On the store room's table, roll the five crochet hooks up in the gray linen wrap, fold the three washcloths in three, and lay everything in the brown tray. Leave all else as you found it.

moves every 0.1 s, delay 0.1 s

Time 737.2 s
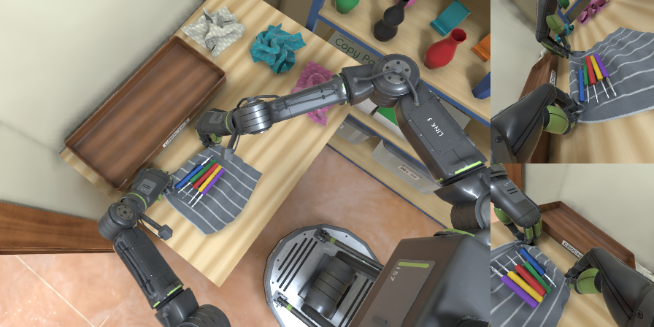C576 R477717323490598482411499545000t515539626i521551626m504548626r487547622l473549610e578655337 L445727294497599510459507409000t516457622i521443625m504444625r487447622l472445609e481676211

L501497499
L501495498501500500500
L502493498
R502498498 L502491498
L502490498
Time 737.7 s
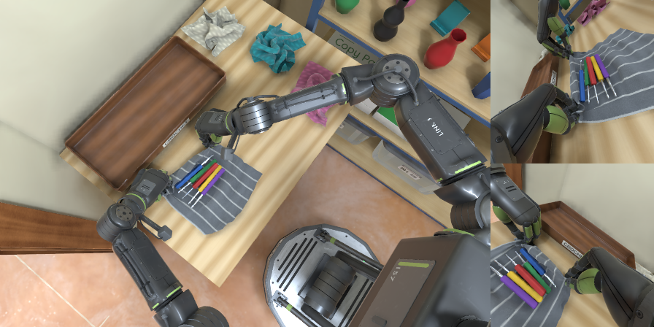C576 R477717322490598482411499545000t515539626i521551626m504548626r487547622l473549610e578655337 L445725294497599511459508409000t516457622i521443625m504444625r487447622l472445609e480676209

L503489497501500501500e496497492
R502499499 L503489496
R502499498 L503489496501499501500
R502499498 L504490497502499501500
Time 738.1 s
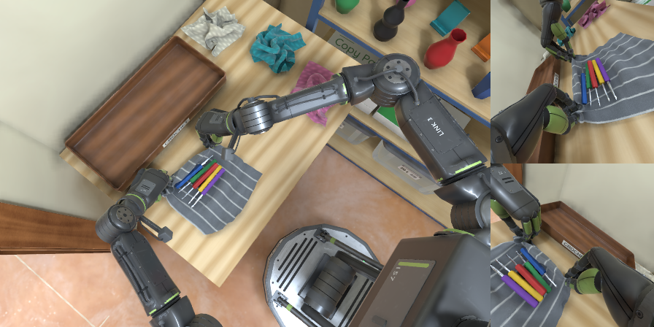C576 R477717322490598482411499545000t515539626i521551626m504548626r487547622l473549610e578655337 L445721293496599511459508409000t516457622i521443625m504444625r487447622l472445609e478675205

L505491496502500501500
R502499499 L506491495501500501500
R502498498 L506491495501500501500
L506493495501500501500
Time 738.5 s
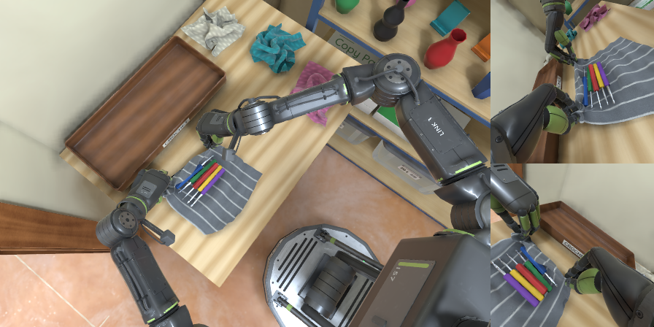C576 R478717322490598482411499545000t515539626i521551626m504548626r487547622l473549610e579655337 L447718291494599513459510409000t516457622i521443625m504444625r487447622l472445609e477676200

R502498499 L506494495501500501500
L505495496501500501500
L504495497501500501500
hold
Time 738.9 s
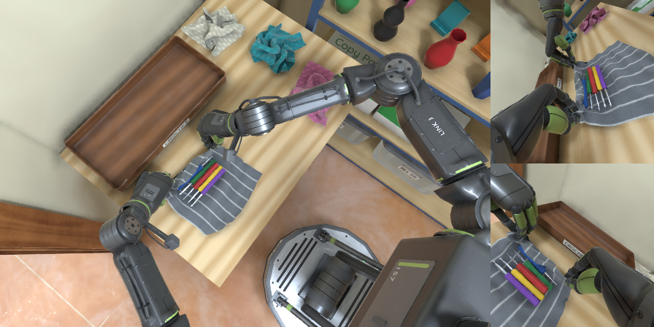C576 R478717322490598482411499545000t515539626i521551626m504548626r487547622l473549610e579655337 L449716290492599515459510409000t516457622i521443625m504444625r487447622l472445609e476677197

hold
hold
hold
R502498498 L503497498500500499500
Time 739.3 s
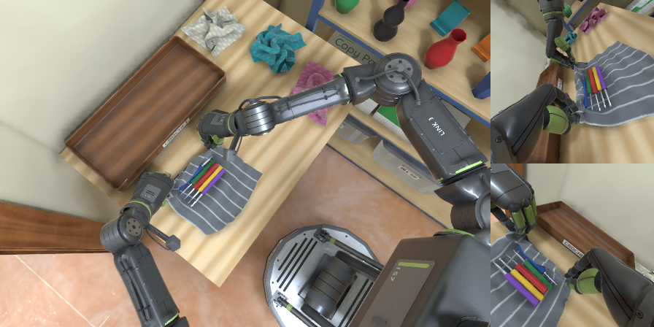C576 R478717322490598482411499545000t515539626i521551626m504548626r487547622l473549610e579655337 L449715290492599515459511409000t516457622i521443625m504444625r487447622l472445609e476677196

R504497497500500499500 L504496497499500498500
R505497496499500499500 L505495496499500497500
R506497495499500499500 L506494495499501496500
R507497495499500498500 L507494494498501495500
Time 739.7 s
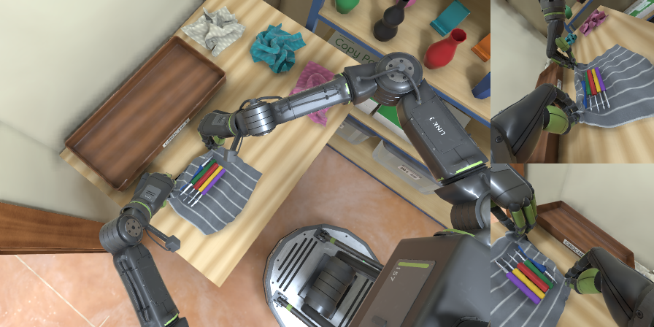C576 R479716321491598481411500545000t515539626i521552626m504548626r487547622l473549610e580655337 L451714289495599514459511409000t516457622i521443625m504444625r487447622l472445609e476677195

R507496495499499498500 L508494494498501494500
R508496494499499498500 L509495493498501494500
R509497493499500497500 L509496493498501494500
R509498494498500497500 L509498493498501493500
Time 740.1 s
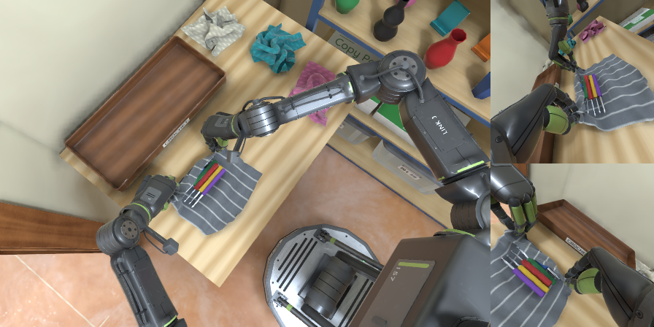C576 R482715318494598480410503544000t515539626i521552626m504548626r487547622l473549610e581654338 L454712286504599511459512410000t516457622i521443625m504444625r487447622l472445609e475677195

R508499494498500497500 L509499492497500493500
R508500494499500497500 L510499492497500493500
R508499493499500497500 L510499492498501493500
R508499493499500498500 L509500493498501493500
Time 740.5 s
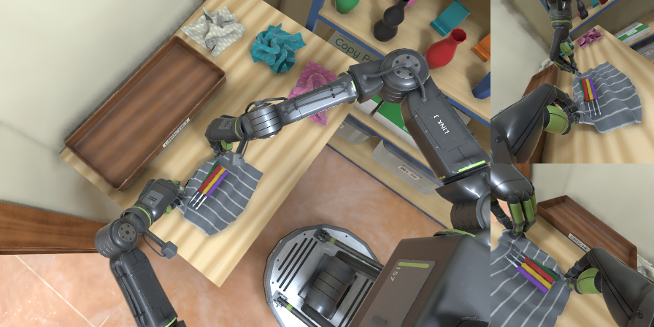C576 R486715316498598478411508544000t515539626i521552626m504548626r487547622l473549610e582653338 L458712283514599507459513410000t516457622i521443625m504444625r487447622l472445609e475678194

R508499494499500498500 L509500493497501493500
R507500495498500498500 L508500494498501494500
R506500495498500498500 L507500495498501495500
R505500495499500498500 L506501495498501496500
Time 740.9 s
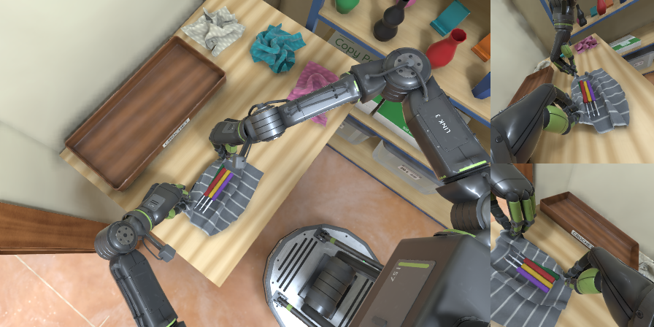C576 R488716314501597476411511544000t515539626i521552626m504548626r487547622l473549610e583653339 L462713281523597504459514410000t516457622i521443625m504444625r487447622l472445609e476678194

R504500496500500498500 L506501496499501497500
L503500498500500498500
hold
hold
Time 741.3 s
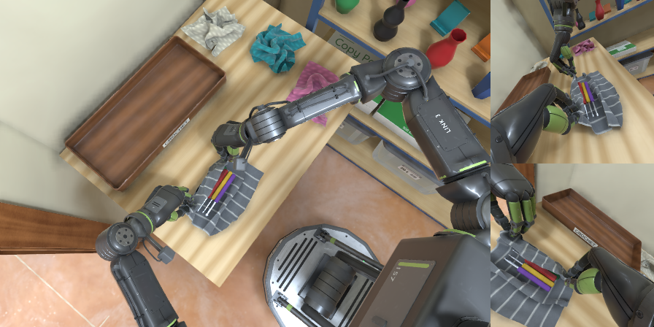C576 R490716313503597475411514544000t515539626i521552626m504548626r487547622l473549610e582653339 L463713279528596503459514410000t516457622i521443625m504444625r487447622l472445609e476679194

hold
hold
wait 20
R501498499 L501498499
R501497500 L501496499
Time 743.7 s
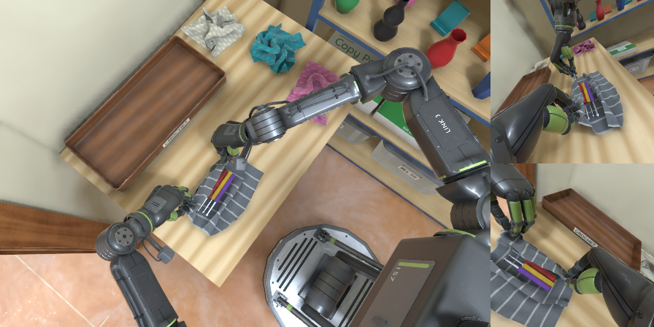C576 R490716313503597475411514544000t515539626i521552626m504548626r487547622l473549610e582653339 L463713279528596503459514410000t516457622i521443625m504444625r487447622l472445609e476679194

R501495500 L501495499e498495501
R500494500 L501494500
R500494500 L500494500
R500494500 L501493500
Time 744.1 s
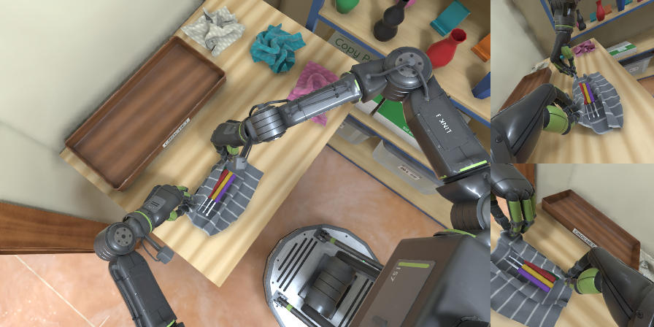C576 R490714313503597475411514544000t515540626i521552626m504548626r487547622l473549610e583652339 L463711279528596503459514410000t516457622i521443625m504444625r487447622l472445609e475677194

R500494500e499495500 L501493500
R500494500 L501493500
R500494500 L500493499
R500494500 L500493499
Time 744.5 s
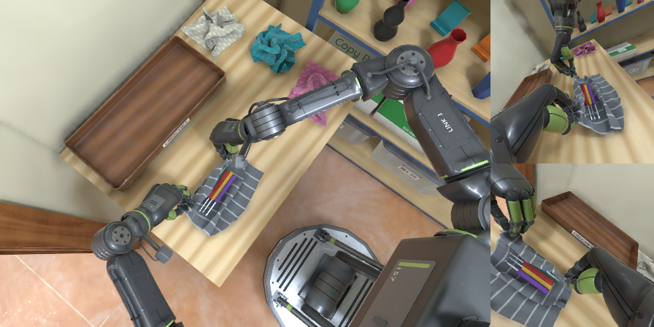C576 R489712313503597475411514544000t515539626i521552626m504548626r487547622l473549610e582650339 L463709280528596503459514410000t516457622i521443625m504444625r487447622l472445609e475676194

R500493500 L500492500
R500493500 L501493500
R500494500 L501494500
R500495499 L501494499
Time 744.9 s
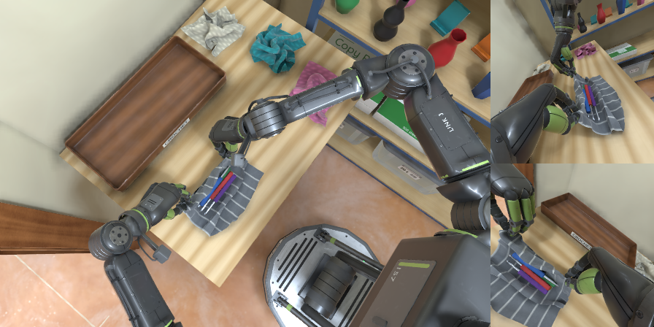C576 R489710313503597476411514544000t515539626i521552626m504548626r487547622l473549610e582650339 L463707280528596503459514410000t516457622i521443625m504444625r487447622l472445609e475675194

R500495499 L500495499
L500496499
hold
hold
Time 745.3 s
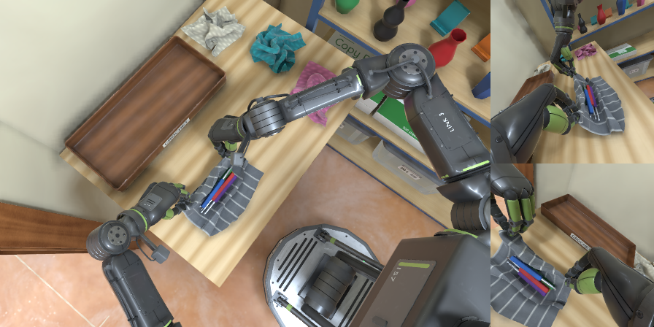C576 R489709313503597476411514544000t515539626i521552626m504548626r487547622l473549610e582649339 L463705280528596503459514410000t516457622i521443625m504444625r487447622l472445609e475674194

hold
hold
hold
R500499500 L500499501
R499499502500500501500 L498500502500500501500
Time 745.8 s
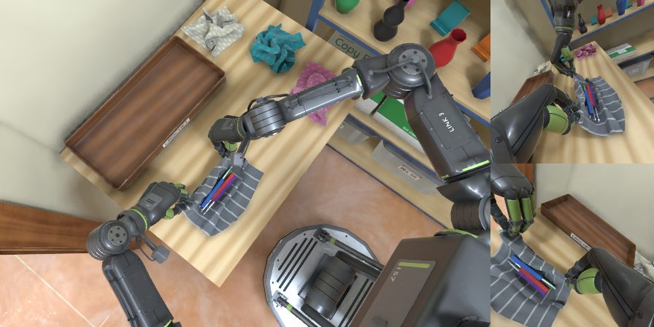C576 R489709313503597476411514544000t515539626i521552626m504548626r487547622l473549610e582649339 L463705280528596503459514410000t516457622i521443625m504444625r487447622l472445609e475674195

R497500502 L497501502500500502500
R497500503501500501500 L496501503501499502500
R496501503501500502500 L495501504501499502500
R496501503501500502500 L495502503501500503500
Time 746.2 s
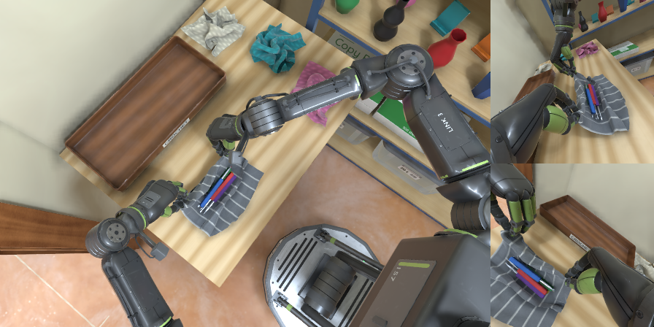C576 R487709315502597476411512544000t515539626i521552626m504548626r487547622l473549610e582650338 L461706281526597504460514410000t516457622i521443625m504444625r487447622l472445609e475674196

R495502504501500502500 L495503504501500503500
R495502504501500502500 L494503504501500503500
R495503504501500502500 L494504505501499503500
R495503504501500502500 L494505505501499503500
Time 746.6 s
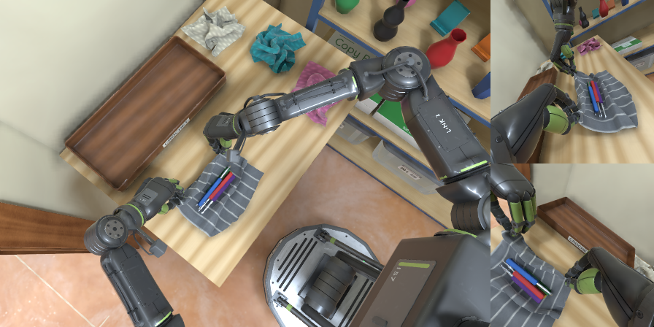C576 R484711317499597477411509544000t515539626i521552626m504548626r487547622l473549610e581651338 L457708284521598505459513410000t516457622i521443625m504444625r487447622l472445609e475673199

R495504504501500503500 L495506504501500504500
R495505504502500503500 L495506504501500504500
R496505503502500503500 L495507504501499504500
R496505502502500503500 L495507504501499504500
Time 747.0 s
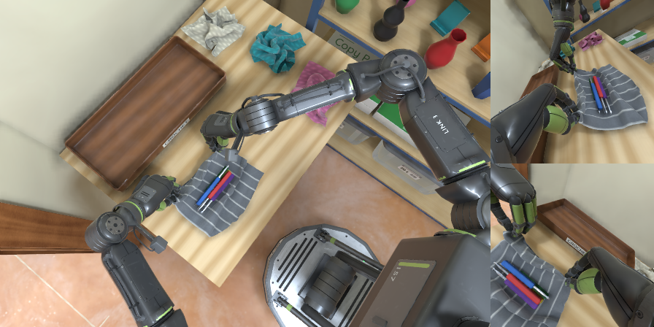C576 R481713319495598479410505544000t515539626i521552626m504548626r487547622l473549610e580653338 L454711286516599506459512410000t516457622i521443625m504444625r487447622l472445609e476673201

R496507503501500503500 L496508503501500504500
R496507503501500503500 L496509503502500504500
R497507502501500503500 L497509502502499504500
R498506501502500503500e498503499 L497508502501499504500
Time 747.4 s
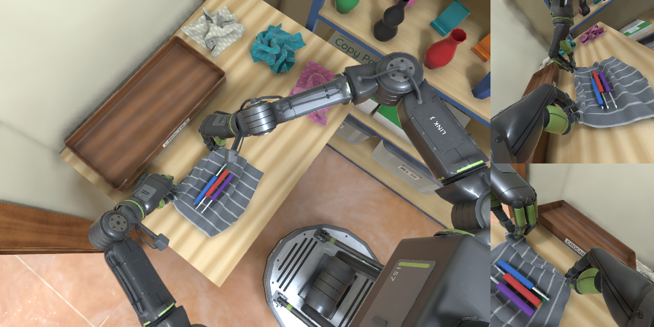C576 R479716320491598481410501544000t515539626i521552626m504548626r487547622l473549610e580655337 L452715288511599508459512410000t516457622i521443625m504444625r487447622l472445609e477674202

R498507501502501503500e498501499 L498508501501500504500
R498506501e499503499 L499508501501500504500
R499506501501500502500 L499508501501499503500
R499506501501500502500 L499507501501500503500
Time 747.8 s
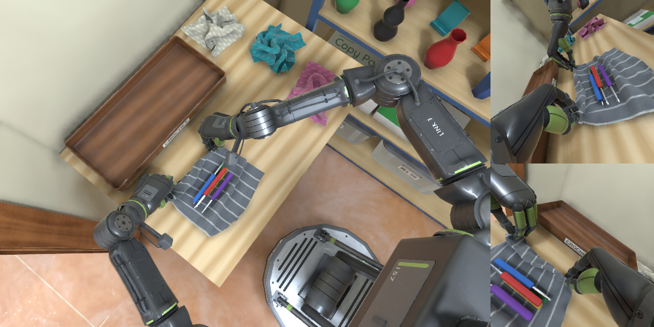C576 R478720321488598483411497545000t515539626i521552626m504548626r487547622l473549610e579656337 L451719289505599510459511409000t516457622i521443625m504444625r487447622l472445609e477677202

R500506501501500502500 L499507500501500502500
R500504500501500502500 L500506500501500502500
R500503500 L500505500
R500503500500500501500 L501503500500500502500
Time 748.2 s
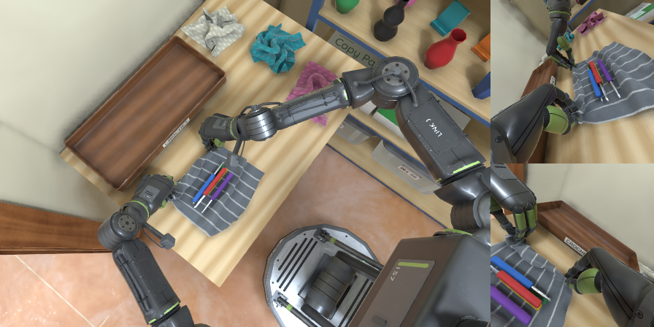C576 R478723322485598484411494544000t515539626i521551626m504548626r487547622l473549610e580659337 L450723289502599511459511410000t516457622i521443625m504444625r487447622l472445609e478678202

L501501499
hold
hold
L501499499
hold
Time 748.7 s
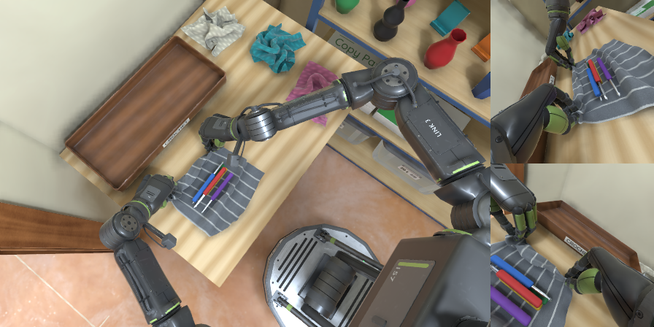C576 R477723322485598484411493544000t515539626i521551626m504548626r487547622l473549610e580660337 L450724289501599511459510410000t516457622i521443625m504444625r487447622l472445609e478679201

R501499499
Rt501514495i499492497m500498498r500502500l500502500
Rt500505497i500500499m500503498r500506500l500504500
Rt500499499i500504500m500507499r500507499l500507500
Ri500506500m500507500r500508500
Rt501500499i500508499r500505500l500505500
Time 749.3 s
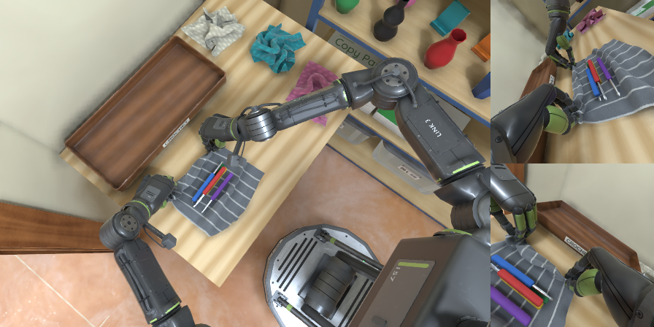C576 R477723322485598484411493544000t514538625i521551626m504553625r487552621l473554609e580660337 L450724289501599511459510410000t516457622i521443625m504444625r487447622l472445609e478679201

Ri500506499
Ri500502500
Rt500498500i500501500m500502500r500502500l500503500 Lt501493498
Lt500496499i500504499m500501499r500499500l500499500
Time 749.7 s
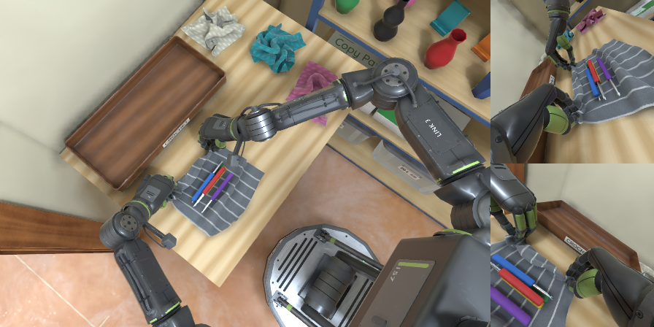C576 R477723322485598484411493544004t515538624i521558626m504556625r487556622l473558609e580660337 L450724289501599511459510410000t516457622i521443625m504444625r487447622l472445609e478679201

Rt500496501i500503500m500504500r500504500l500504500 Lt500504501i499500500m500498500r500495500l500495500
Rt500497500 Lt499509502i500497500m500496500r500492500l500494500
R501500499 Lt499510502m500496501l500493500
Li500497501
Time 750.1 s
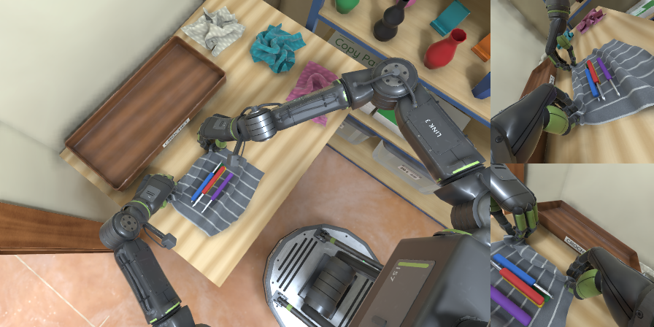C576 R477723322485598484411493544011t515534624i521560625m504560625r487560622l473562609e580660337 L450723289501599511459510410008t515464624i521441625m504441625r487441622l472440609e478679201

Rt500497500i500502500m500503500r500503500l500503500 Lt500505501i500497501m500496501r500496500l500495500
L501499499m500497500l500497500
Rm500502500
Li500499500
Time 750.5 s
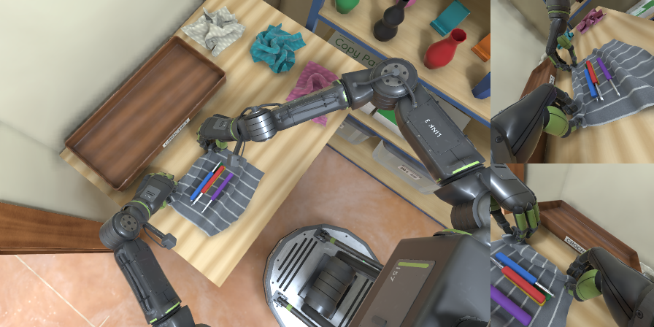C576 R478724322485598484411493544015t515532624i521562625m504563625r487563622l473565610e580660337 L450724289501599511459510410015t515468625i521438626m504438625r487437622l472435609e478679201

Rt500497500i500502500m500502500r500502500l500502500 Lt500503500i500497500m500498500r500498500l500498500
hold
Ri500502500 Lt500502500
hold
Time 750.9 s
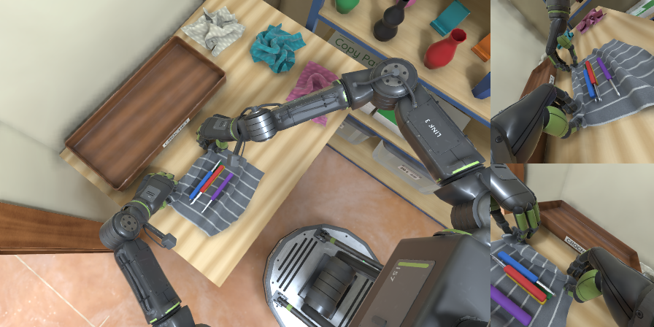C576 R478724322485598484411493544020t515529624i521564625m504564625r487565622l473567610e580660337 L450724289501599511459510410021t515471625i521435626m504436625r487435622l472433609e478679201

Rt500499500i500502500m500501500r500502500l500502500 Lt500501500i500499500m500498500r500499500l500498500
hold
L501499499m500499500l500499500
hold
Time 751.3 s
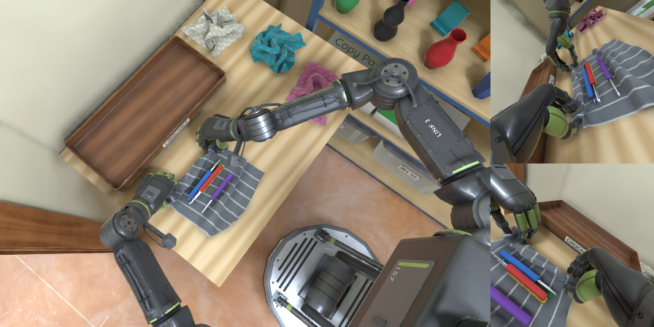C576 R478724322485598484411493544022t514528624i521566625m504565625r487567622l473569610e580660337 L450724289501599511459510410023t515472625i521435626m504434625r487434622l472432609e478679201

Rt501498500i500501500m500502500r500501500l499501500 Lt500501500i500499500r500499500l500499500
R501493500501499500500 L501496499m500499500
R502486501502497500500t500497500i500503500m500503500r500502500l500502500 L501493499499500499500t500502500i500498500r500498500
R503479501502495499500t500498500 L500489498i500499500l500499500
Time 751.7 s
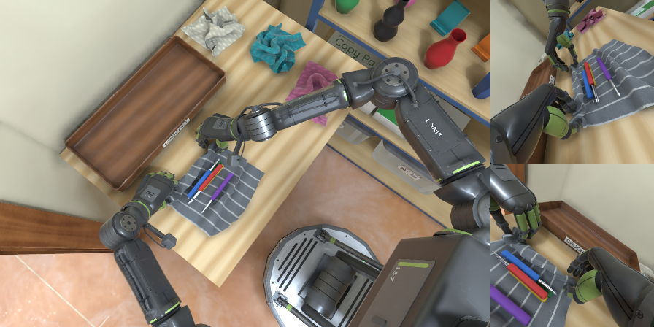C576 R478721322485598485410493543026t515526624i521567625m504567625r487568622l472570610e580658337 L450723289502599510459510409024t514473625i521433626m504433625r487433622l472431609e478678202

R504478500502494499500 L501488498499501499500t501502500i500498500m500498500r500498500l500498500
R504481499503492499500 L501486498498502500500
R506488498504489499500 L502485497498502500500t500502500m500498500
R508492496505488500500 L504485496498502500500t500501500e497489500
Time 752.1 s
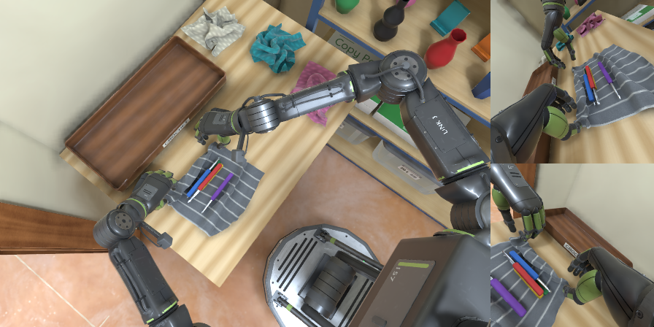C576 R479714322488598487406493533028t515525624i521569625m504569625r487569622l473571609e581655338 L450718289502600508457508410028t515474625i521432626m504432625r487431622l472429609e477676202

R510494494506487500500 L507485494499503500500
R511494492506486501500 L511487492500503502500
R513495492507486501500e508494504 L515491490501503503500
R514496490507485502500e509494504 L518494488502503503500
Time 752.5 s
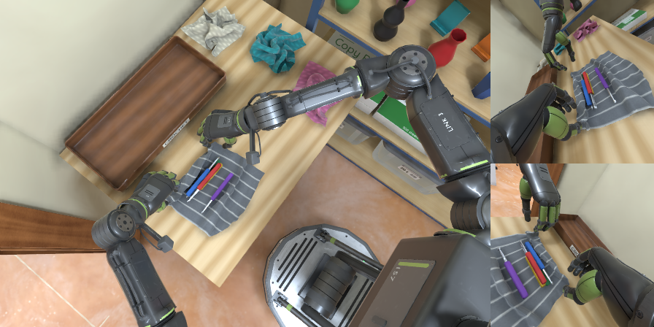C576 R484712320489599495401490510028t515525624i521569625m504569625r487569622l473571609e586651340 L454713286500600507453506412029t515475625i521432626m504431625r487431622l472429609e475674197

R515496489507485502500 L519495488502502503500
R516497488507484502500 L519496488502502504500
R517498489507484502500 L520497488502502504500
R517498488506484502500 L520497488502502503500
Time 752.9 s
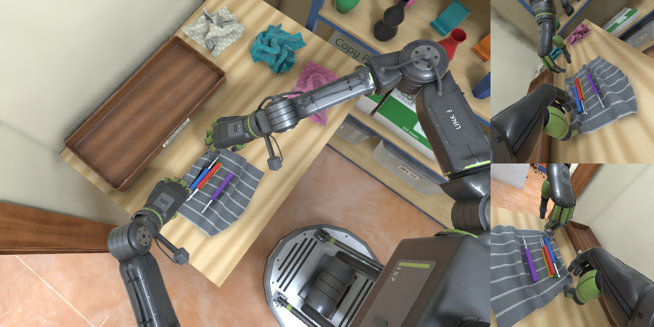C576 R490711316486599502402487486028t515525624i521569625m504569625r487569622l473571609e591650342 L461711281495599510450506414029t515475625i521432626m504431625r487431622l472429609e474677187

R517498488506484501500 L520497488502503503500
R516499487506484501500 L519499488502503504500
R515501488506484501500 L519501488502502504500
R515502488505484501500 L518502489502502503500
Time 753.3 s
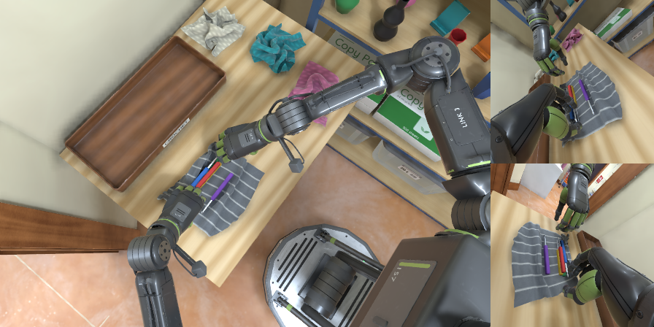C576 R497711311483598508408487462028t515525624i521569625m504569625r487569622l473571609e596649343 L469711276489598514446506416029t515475625i521432626m504431625r487431622l472429609e474679179

R515503488505485501500 L517503489502502503500
R514505488505486501500 L517504490502501503500
R514507488505486500500 L516505491501501502500
R513508488504486500500e502500500 L514505492501501502500e501503496
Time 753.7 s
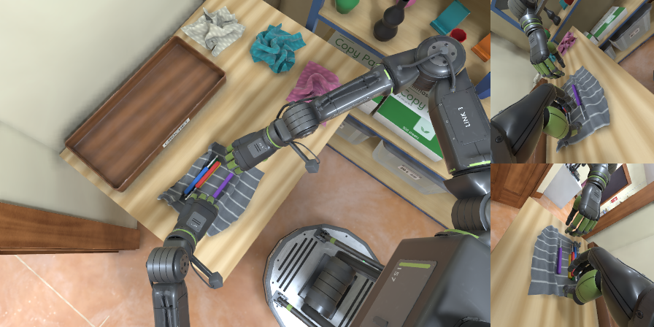C576 R503713306480597511419490442028t515525624i521569625m504569625r487569622l473571609e599650344 L476713272485598516445506417029t515475625i521432626m504431625r487431622l472429609e475681172

R512508489503488500500 L513505492501501502500e501502490
R511506490503489501500 L512505492501501502500e501502490
R511505491503490500500 L511505493501501502500e502503492
R509505492502492500500 L510505495501501502500e502503494
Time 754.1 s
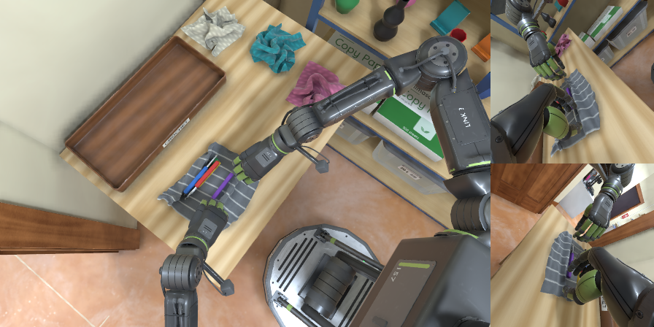C576 R507716302477597512429492430028t515525624i521569625m504569625r487569622l473571609e600650344 L480715269483597518443505418029t515475625i521432626m504431625r487431622l472429609e476682169

R507505494502493500500 L507504496
R505503496 L504502498
R502500498
hold
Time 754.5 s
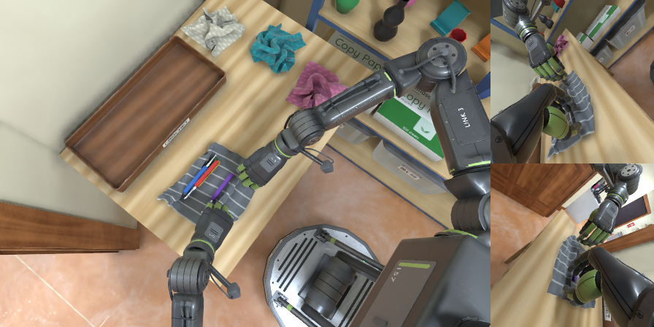C576 R509718300476596512435494424028t515525624i521569625m504569625r487569622l473571609e600651344 L483717268482597519443505418029t515475625i521432626m504431625r487431622l472429609e476683167

hold
L501498499
hold
hold
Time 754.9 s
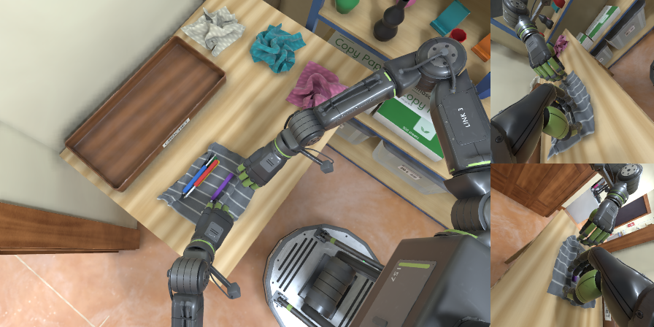C576 R509718300476596512435494424028t515525624i521569625m504569625r487569622l473571609e600651344 L483717268482597519443505418029t515475625i521432626m504431625r487431622l472429609e476683167

hold
R501499499 L501499499
R503499498 L503500498 B502500500
R505499496 L505500497 B505500500
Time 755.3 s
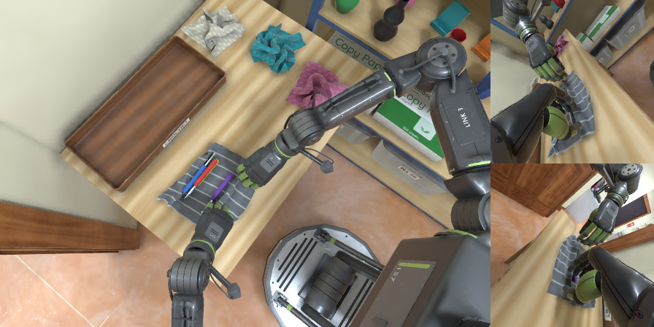C576 R509718300476596512435494424028t515525624i521569625m504569625r487569622l473571609e600651344 L483717268482597519443505418029t515475625i521432626m504431625r487431622l472429609e476683167

R506499496 L506499495 B507500500
R507500495 L507499494 B509500500
R509499493 L509499493 B511500500
R511499491 L511499492 B513500500
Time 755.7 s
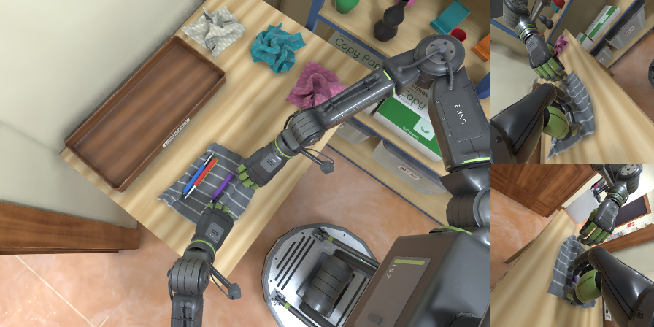C576 R509718300476596512435494424028t515525624i521569625m504569625r487569622l473571609e599651347 L483717268482597519443505418029t515475625i521432626m504431625r487431622l472429609e473683167

R512499491 L512499491 B514500500
R513499491 L513499491 B515500500
R513499490 L513499490 B516500500
R513500490 L513500490 B516500500
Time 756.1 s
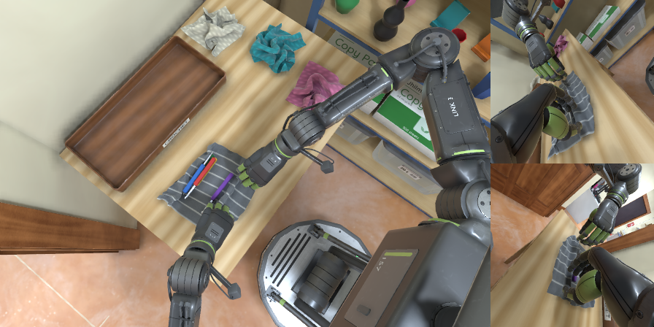C576 R509718300476596512435493424028t515525624i521569625m504569625r487569622l473571609e597651351 L483717268482597519443505418029t515475625i521432626m504431625r487431622l472429609e469683167

R513500491 L513500491 B515500501
R513499491 L512499491 B514500501
R512498491 L512498492 B513500500
R510499492 L510499493 B512500500
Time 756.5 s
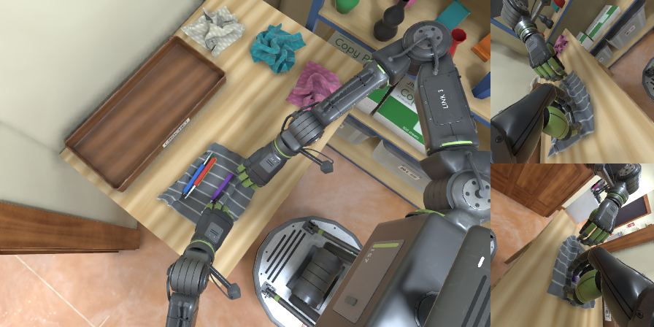C576 R509718300476596512435494424028t515525624i521569625m504569625r487569622l473571609e595652354 L483717268482597519443505418029t515475625i521432626m504431625r487431622l472429609e466683167

R508499494 L508499494 B510500500
R506499495 L506499495 B507500500
R505499496 L505499496 B505500500
hold
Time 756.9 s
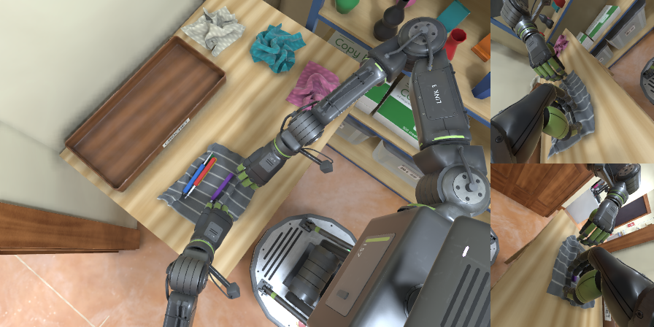C576 R509718300476596512435494424028t515525624i521569625m504569625r487569622l473571609e593653357 L483717268482597518443505418029t515475625i521432626m504431625r487431622l472429609e463683168

hold
hold
R501503499 L501503500
R501507499 L502507500
